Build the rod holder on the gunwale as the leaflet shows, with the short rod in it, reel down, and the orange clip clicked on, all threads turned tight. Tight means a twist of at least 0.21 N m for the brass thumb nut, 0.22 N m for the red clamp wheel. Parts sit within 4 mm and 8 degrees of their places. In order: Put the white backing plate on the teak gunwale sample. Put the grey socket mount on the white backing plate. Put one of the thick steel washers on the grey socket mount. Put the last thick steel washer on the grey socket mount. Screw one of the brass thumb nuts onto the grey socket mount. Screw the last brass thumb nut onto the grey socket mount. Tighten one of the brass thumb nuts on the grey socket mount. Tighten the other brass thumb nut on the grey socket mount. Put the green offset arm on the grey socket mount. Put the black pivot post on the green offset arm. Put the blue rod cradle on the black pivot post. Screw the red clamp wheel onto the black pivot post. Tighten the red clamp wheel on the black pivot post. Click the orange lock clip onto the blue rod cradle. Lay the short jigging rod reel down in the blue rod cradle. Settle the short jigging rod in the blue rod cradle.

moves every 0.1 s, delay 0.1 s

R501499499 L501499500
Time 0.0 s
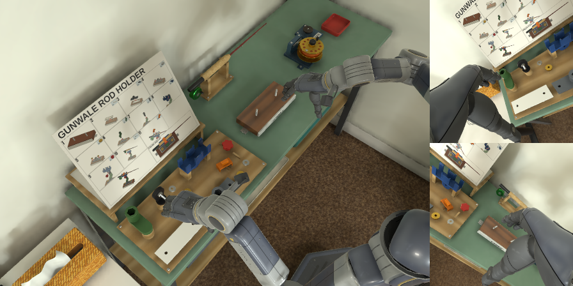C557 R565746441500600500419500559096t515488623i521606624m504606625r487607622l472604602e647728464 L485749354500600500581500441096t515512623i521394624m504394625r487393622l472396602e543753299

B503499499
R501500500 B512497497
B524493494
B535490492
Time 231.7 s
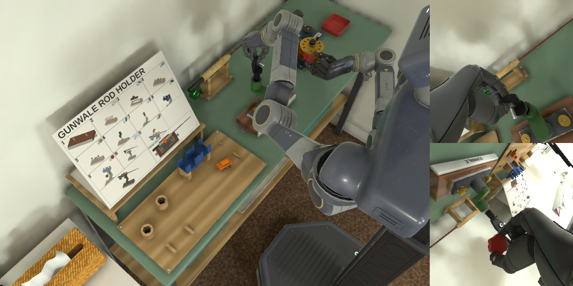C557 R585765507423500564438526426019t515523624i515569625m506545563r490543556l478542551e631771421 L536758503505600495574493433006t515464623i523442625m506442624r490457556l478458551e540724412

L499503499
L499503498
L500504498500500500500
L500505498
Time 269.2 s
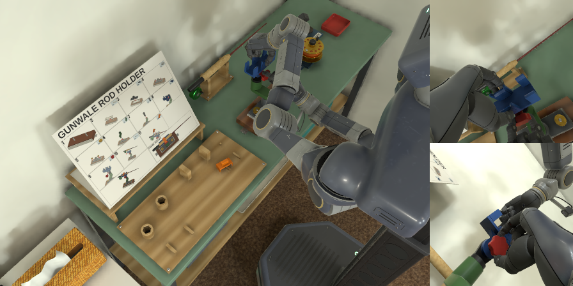C557 R546772496425505566475406479018t507523624i517567625m507545563r490543556l478541551e632769410 L540758503501600500574499433038t516479624i523427626m506427625r490457556l478458551e541728410

hold
L500499498500500500500
hold
hold
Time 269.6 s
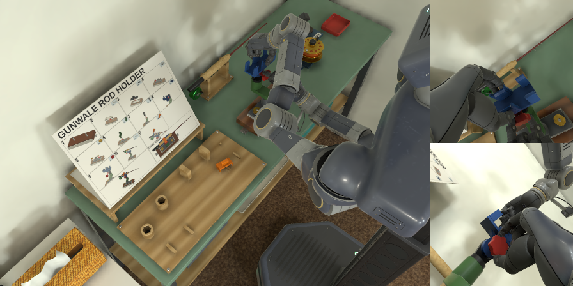C557 R546772496425505566474406479018t507523624i517567625m507545563r490543556l478541551e632769410 L540758503501600500574499433038t516479624i523427626m506427625r490457556l478458551e541728410

hold
Rt520538485i504467486 Lt501466488i499518495m500516495
Rt512519496i501484495 Lt500483496i500509498m500508498
Rt500499500i501500500 Lt500501500i499500500m499500500
R501499499t500498500i500502500 Lt500502500i499498500m500499500
Rt501497500i500503500 Lt500502500i499497500m500497500
Rt501497500i500503500 Lt500503500i500496500m500496500
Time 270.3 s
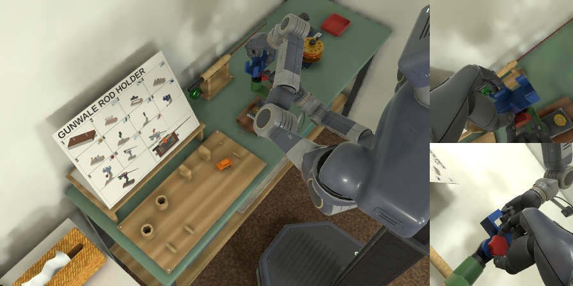C557 R546772496425506566475405480021t506521624i518569626m507545563r490543556l478541551e632769410 L539758502501600499575499433042t516482624i523425626m506425625r490457556l478458551e541728410

Rt503492500i499508500m500499503r500498502l500499502 Lt500509500i500492500m500491500r500501502l500501502
Rt505492500i498513500m500499507r500499504l500499503 Lt499509500i501494500r500503504
Rt505496500i497513499m500498507r501497505l501497504 Lt499505500m500496500r500502506l501502505
Rt505500500m500500506r500499506l501499505 Lr500501504l500501503
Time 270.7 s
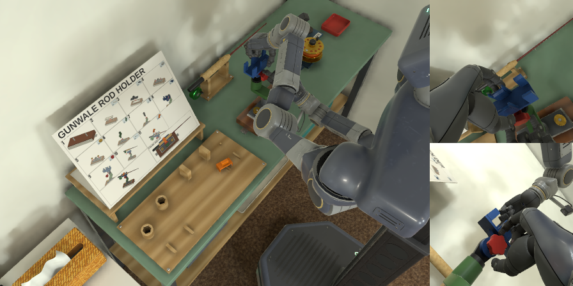C557 R546772496426506567475405480031t510514624i517577626m507544566r490541558l478541552e632769410 L539758502501600499575499433056t516489624i523418626m506417625r490459558l478459552e541728410

Rm500500505r500500504 Ll501502504
R505499494i500496500r500500504l501500503 L499495498500499500500r500500502l501502503
R513498487i500495501l500500502 L497488496l501501503
R518495487500500501500i500495501r500500502l500500502 L497480495500499500500r500500502
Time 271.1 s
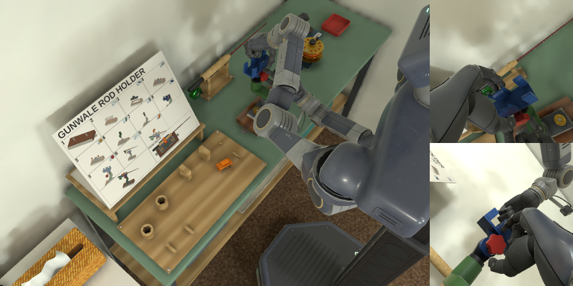C557 R547772495426506567475405480035t514514624i515584625m507543573r490541564l479539557e632769408 L539758502501600499575499434058t515490624i524417626m506417625r490460562l479461557e541728411

R520493494500500502500 L499475496r500500502
R518489513499501504500r500500501 L500473497r500500502l500500501
R512485535499502507500 L500473497500498500500
R508482547499502508500 L496483490500494500500
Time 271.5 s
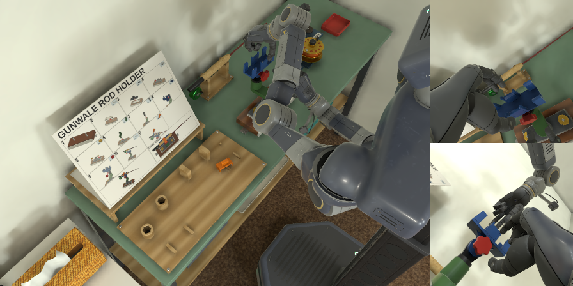C557 R555768497426503567479404482032t515514624i515579626m507543574r490540566l478539559e631768407 L538746501501600499576499435058t515490624i524417626m506417625r490460565l479461559e540722413

R508481550498502508500 L491498479500491500500
R508478547497503508500 L489508471500487500500
R508475545495505507500 L489512470500484500500
R508473543492507507500 L489515470499483500500
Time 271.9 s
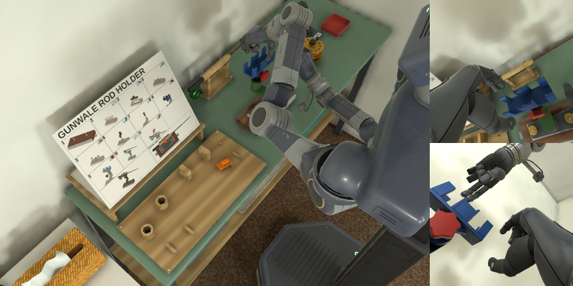C557 R558761517428497569489402485032t515514624i515579626m507543574r490540566l478539559e634771422 L535745494501600500584499445058t515490624i524417626m506417625r490460566l479461559e538727410

R507471543491507507500 L488519468499482500500
R502470542489508506500 L487522466500482501500e493520484
R496470541487508504500 L485524464500483501500
R487475532486504500500 L485525462499483500500
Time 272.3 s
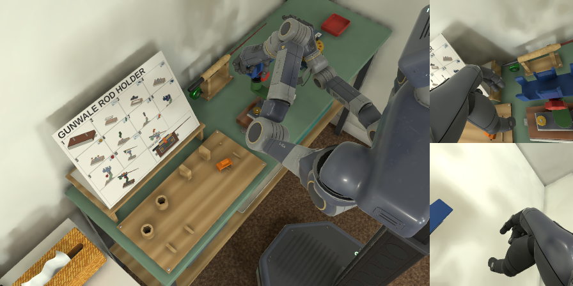C557 R561749537436501577499400500032t515514624i515579626m507543574r490540566l478539559e636770435 L530754480501600500595499470058t515490624i524417626m506417625r490460566l479461559e535735403

R477484522486497495500 L485526461499483500500
R475492513487493492500e504493527 L486524464500484500500
R478498505490492491500 L489521469500485500500e510523482
R481502501492493491500 L489519471500486500500e526527484
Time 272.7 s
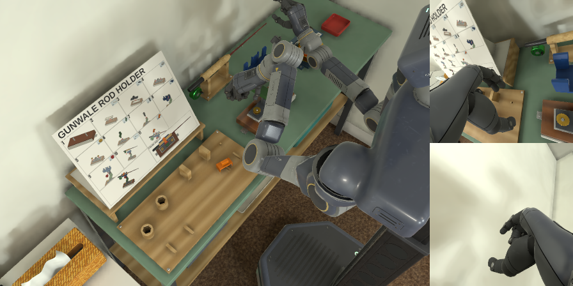C557 R551742549434522572491403522032t515514624i515579626m507543574r490540566l478539559e637767450 L522766462501600501600499498058t515490624i524417626m506417625r490460566l479461559e536749391

R479504498491493490500 L488522467499485500500e531527482
R475505495490492487500 L486525463499483501500e526523480
R473508493490494486500 L486525464500483501500e519518480
R471510491490497485500 L487523467500483500500e515514483
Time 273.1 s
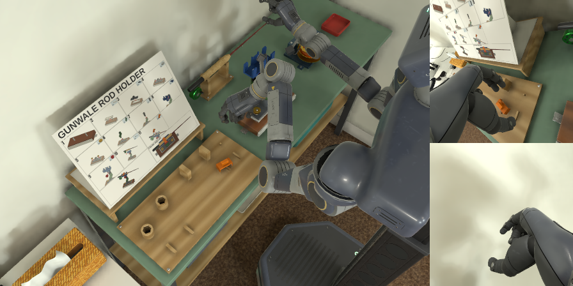C557 R541746548432543559471410533032t515514624i515579626m507543574r490540566l478539559e640762461 L517776448501600500597499523058t515490624i524417626m506417625r490460566l479461559e547760382

R468512488490498485500 L488521471500482500500e513510487
R467513487490500484500 L490521474499483500500e512508490
R467516486491502484500 L491522475499488500500e511508487
R467518484492503484500 L491523476500492501500
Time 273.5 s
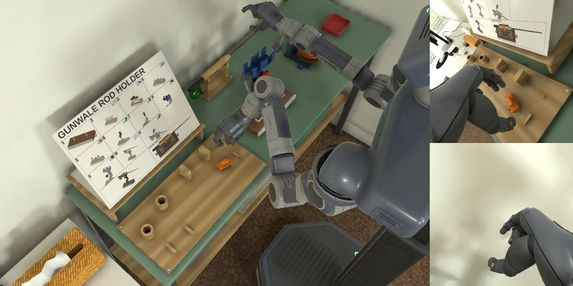C557 R527753543445567550451426545032t515514624i515579626m507543574r490540566l478539559e631759468 L512786435501600500588499547058t515490624i524417626m506417625r490460566l479461559e553764376

R468518483493503483500 L493521482
R469518483493503483500 L496517489500499500500
R471517483493503483500 L499509495
R473517482494503483500
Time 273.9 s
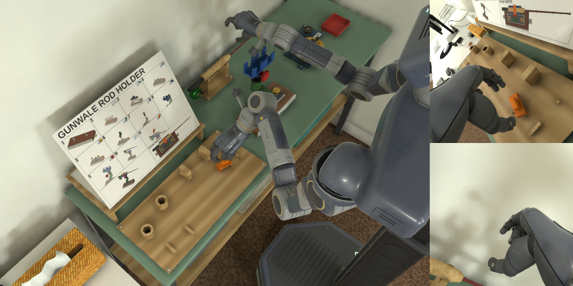C557 R515761537463582544438443554032t515514624i515579626m507543574r490540566l478539559e620755472 L509794429500600500586500551058t515490624i524417626m506417625r490460566l479461559e554766371

R474516481494502483500 L501500499
R476516480493502483500
R477517478493501483500
R477517477493501483500
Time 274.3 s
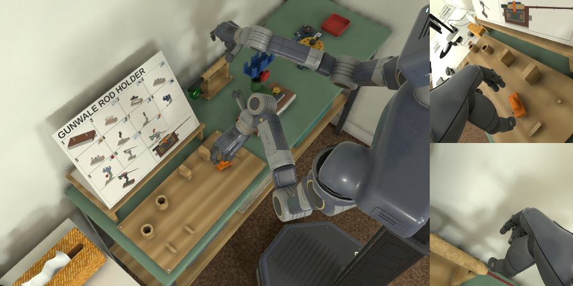C557 R503770528491593535428470562032t515514624i515579626m507543574r490540566l478539559e600744475 L509795429500600500586500551058t515490624i524417626m506417625r490460566l479461559e554766371

R480514479493500484500
R484511482493499485500 L500499499
R490508486495500489500
R494505490497500493500
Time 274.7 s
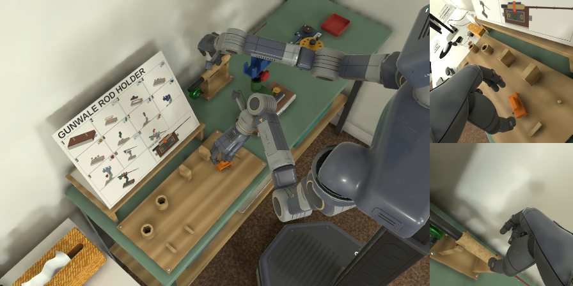C557 R496776520512596526423493564032t515514624i515579626m507543574r490540566l478539559e587735473 L509795429500600500586500551058t515490624i524417626m506417625r490460566l479461559e554766371

R498503495498500496500
R500500498
hold
hold
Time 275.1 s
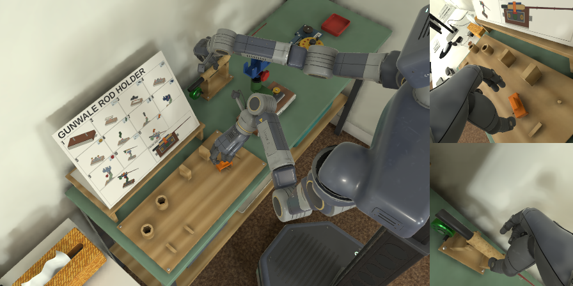C557 R494778517520596522423501564032t515514624i515579626m507543574r490540566l478539559e581730470 L509795429500600500586500551058t515490624i524417626m506417625r490460566l479461559e554766371

hold
hold
R502499499 L501500500
hold
L501500500
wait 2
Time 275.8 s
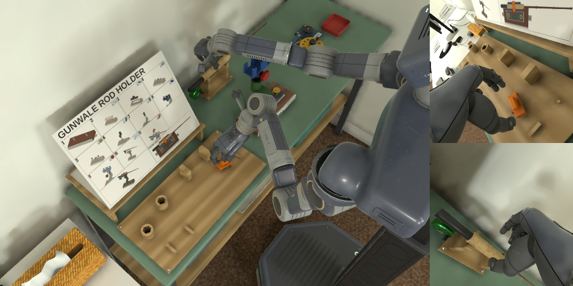C557 R494778517519596522423501564032t515514624i515579626m507543574r490540566l478539559e582730471 L509795429500600500586500551058t515490624i524417626m506417625r490460566l479461559e554766371

hold
Lt500502500i499496500m500505499
Lt500509501i497489501m499518489
Lt500517500i494482499m499536468
Lt500519499i493483498m500533460
Lt500513498i494489497m501519463
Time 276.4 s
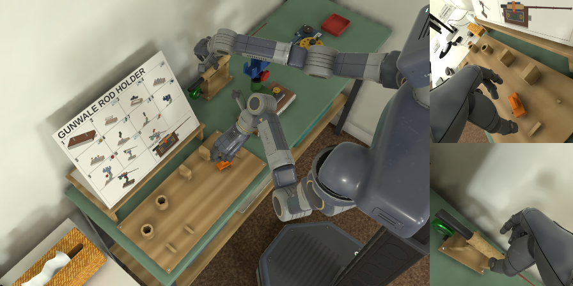C557 R494778517519596522423501564032t515514624i515579626m507543574r490540566l478539559e581730471 L509795429500600500586500551066t515506625i518399625m505451596r490460566l479461559e554766371

Li497495498m501505480
Lm501501491
Lm500500497
R501500500t500504501i500496500 Lt500496501i500504500
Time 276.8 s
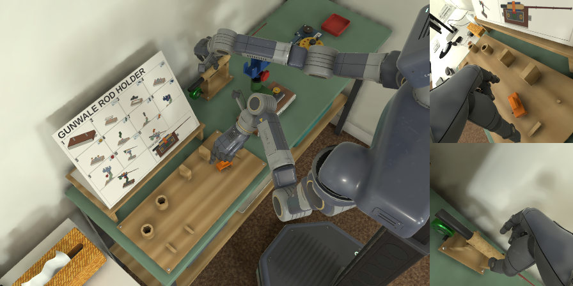C557 R494778517519596522423501564032t515514624i515579626m507543574r490540566l478539559e581730471 L509795429500600500586500551069t515512623i515398625m506457576r490460566l479461559e554766371

R501508501500500501500t501508500i501491499r500500499 Lt500489501i500511500
R501517501t500503500i500497500r499500500 Lt500488501i500510500
R502523501t501510498i501490498m500500499r500500499 Lt500487500
R501524500t500498500i500503500m500500501r500500501 L500500499t500489500i500508499
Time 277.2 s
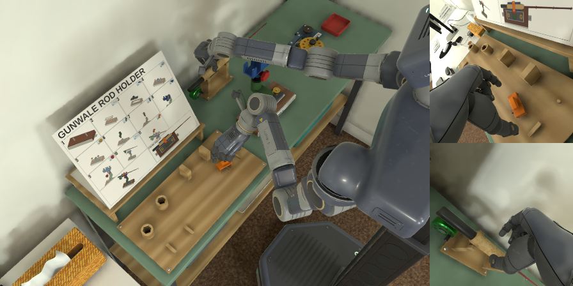C557 R494785518519596522423500564023t515520624i515573625m507543574r490540566l478539559e581732469 L509795429500600500586500551051t515499624i515410626m506456575r490460566l479461559e554766371

R501519499 L499506499500498500500t500488500i500511500
R501512499 L499514498500497500500t500488500i500512500
R501506499 L500517498500497501500t500495500i500504500m500500499
L500518498t501484498i501515498m500500497r500500498l500499498
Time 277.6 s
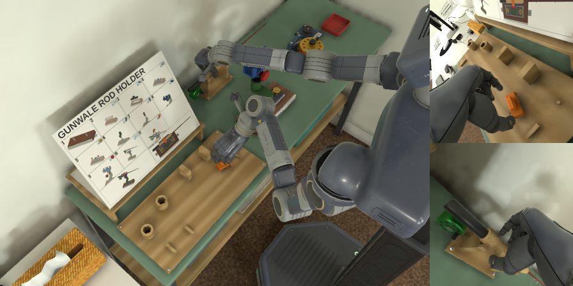C557 R494792518519596522423500564026t515518624i515576625m507543575r490540566l478539559e580732468 L509800429500600500584500554032t515486624i515421626m506456575r490460566l479461559e555766371

L500515499t500498500i500502500m501500500r500500501l500499500
L501511499i500502500m500500501r500500501
Lt500504501i499495501l500500501
hold
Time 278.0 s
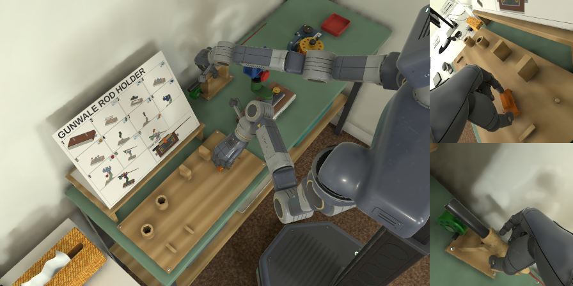C557 R494792518519596522423500564027t515518624i515576625m507543575r490540566l478539559e580732468 L508806429500600500584500555027t515483624i515426625m506456574r490460566l478460559e555767369

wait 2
Rt500505500i500497500 Lt500494500i500505500
Rt500512500i500489500 L500500499t500486500i500513500
Rt500512500i500489500 Lt500486500i500513500
Rt500511500i500489500 Lt500488500i501513500
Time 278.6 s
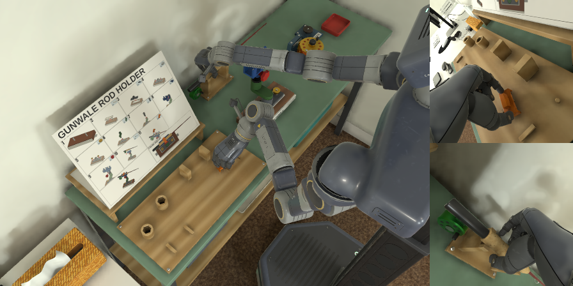C557 R494792518519596522423500564020t515522624i515572625m507543575r490540566l478539559e580732468 L508806429500600500584500555020t515477625i515429626m506456574r490460566l478461559e555767369

Rt500501500i500498500 Lt501491497i502510497m500500499r500500499l501500499
Rt501509497i502491497m500500498r500500498l501500499 Lt502481493i504520492m500500497r500500497l501500497
Rt502520492i503481492m500500497r500500497l501500497 Lt503472488i505528487
Rt503527489i504475489m500500497 Lm500500497r500500497
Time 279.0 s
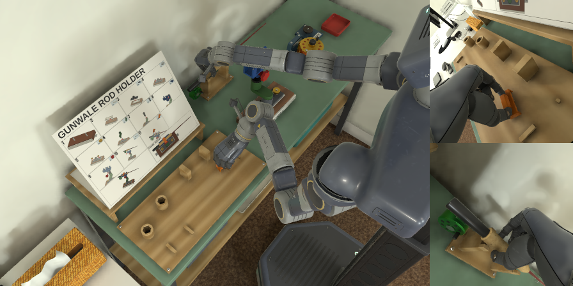C557 R494792518519596522423500564011t515528625i515565625m507543574r490540566l479539559e580732468 L508806429500600500584500555012t515473625i516435626m506456573r490460565l479461558e555767369

Ri504476490m500500497r500500497 Lt503470488i504528488m500500497r500500497l500500498
Rt503528489i505475490m500500497r500500497l500500498 Lm500500497l500500498
R501497499m500500497l501500498 L501498500i504529488m500500497r500500497l501499498
R501490498i499474489m500500497r500500497l501501498 L501493500500502500500m500500497r500500497l501499498
